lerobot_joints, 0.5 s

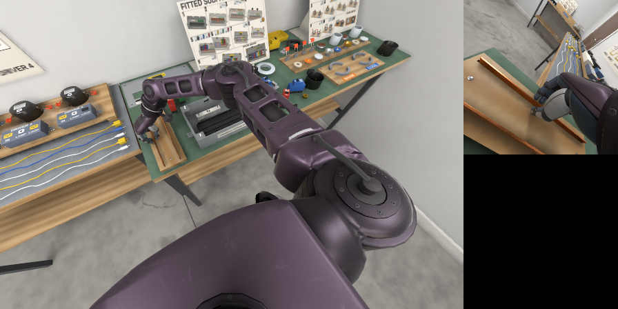R joints 81 12 -102 60 121 -49 -57, 549 63 877, 0 0 -100, 1 100 0, 13, tips 13 26 105, 20 52 106, 5 52 106, -8 34 56, -18 33 50. Torso joints 674. Base. Camera 108 -34 1376, 41 -23 -88, -50 -87 0
{"j1.pos": 81.0, "j2.pos": 12.4, "j3.pos": -102.2, "j4.pos": 59.8, "j5.pos": 121.1, "j6.pos": -48.8, "j7.pos": -57.2, "grip.pos": 16, "thumb_x.pos": 12.6, "thumb_y.pos": 26.4, "thumb_z.pos": 104.6, "index_x.pos": 19.7, "index_y.pos": 52.1, "index_z.pos": 105.7, "middle_x.pos": 5.2, "middle_y.pos": 52.3, "middle_z.pos": 105.6, "ring_x.pos": -8.4, "ring_y.pos": 33.8, "ring_z.pos": 55.5, "little_x.pos": -17.9, "little_y.pos": 33.3, "little_z.pos": 50.1, "t1.pos": 674.2, "forward.pos": 0.0, "left.pos": 0.0, "turn_left.pos": 0.0}

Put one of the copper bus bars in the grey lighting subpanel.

{"j1.pos": 80.8, "j2.pos": 12.4, "j3.pos": -102.1, "j4.pos": 59.6, "j5.pos": 121.0, "j6.pos": -48.7, "j7.pos": -57.4, "grip.pos": 1, "thumb_x.pos": 12.6, "thumb_y.pos": 32.4, "thumb_z.pos": 104.5, "index_x.pos": 19.7, "index_y.pos": 44.4, "index_z.pos": 105.9, "middle_x.pos": 5.2, "middle_y.pos": 46.3, "middle_z.pos": 105.6, "ring_x.pos": -8.5, "ring_y.pos": 33.8, "ring_z.pos": 55.6, "little_x.pos": -17.7, "little_y.pos": 33.3, "little_z.pos": 49.7, "t1.pos": 674.2, "forward.pos": 0.1, "left.pos": -0.1, "turn_left.pos": 0.0}
